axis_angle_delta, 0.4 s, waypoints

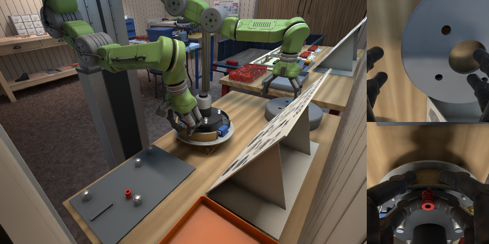R 482 -113 89, 1 22 -98, -100 2 -1, 26, tips 18 -21 146, 18 21 147, -18 12 142, -18 -12 143. L 651 317 82, 0 0 -100, 100 -3 0, 110, tips 19 63 147, 18 -63 146, -18 -63 146, -18 63 146. Base. Camera 828 -533 450, -55 65 -53, 78 63 -5

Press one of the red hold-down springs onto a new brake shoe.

right position: 0.0 0.0 -0.8; gripper: 2.6; thumb: 0.0 0.0 0.0; index: 0.0 0.0 0.0; middle: 0.0 -0.4 -0.1; ring: 0.0 0.4 -0.1
left position: 0.0 0.0 0.1; rotation: -0.90 0.28 0.34 0.3; gripper: 10.9; thumb: 0.0 -0.1 0.0; index: 0.0 0.0 0.0; middle: 0.0 0.0 0.0; ring: 0.0 0.0 0.0
base: 0.0 0.0 0.0
